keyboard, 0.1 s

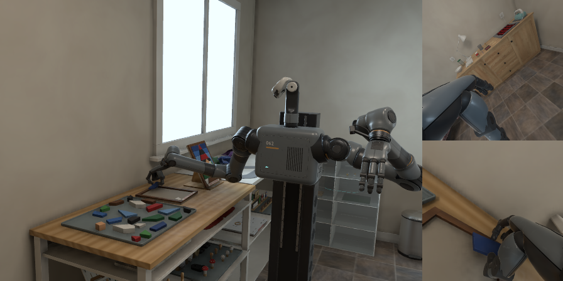R -299 569 1974, 0 100 0, -86 0 50, 15, tips 18 25 107, 26 68 109, 6 45 65, -13 42 58. L 496 287 1077, 0 100 0, 47 0 88, 96, tips 17 13 122, 29 -106 123, 6 -107 125, -18 -107 121. Base. Camera 603, 0 15 99, 100 -3 0

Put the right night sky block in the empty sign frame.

R> f2 x14
